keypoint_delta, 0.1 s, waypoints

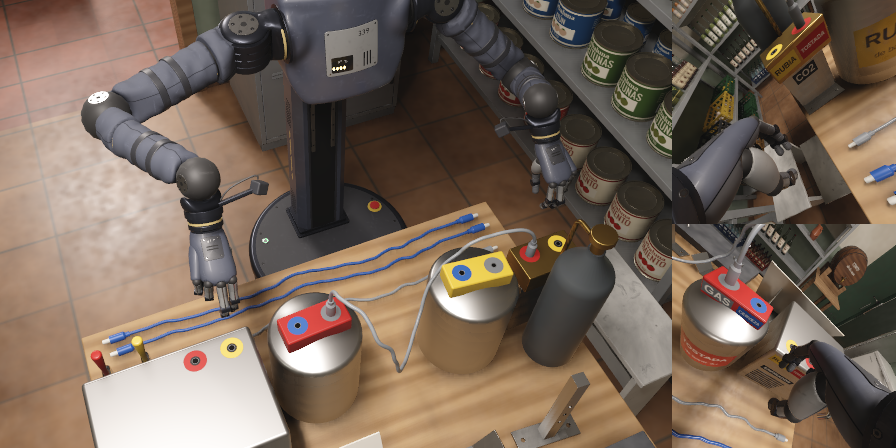R -193 1110 684, -9 100 -2, 31 1 -95, 49, tips 15 17 125, 23 81 126, 6 83 125, -10 40 66, -21 39 60. L 472 1240 1019, 2 100 2, -41 -1 91, 28, tips 15 -25 124, 24 -68 125, 6 -68 126, -10 -40 66, -22 -39 59. Base. Camera 2165, 1 80 60, 100 -1 0

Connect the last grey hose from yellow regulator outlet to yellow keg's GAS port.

R376564537509501469489500526t500512498i500485499m500484499r501500500l500500500 L443539490505500495499500502t500500500i500500500m500500500r500500501l500499500 B500500500
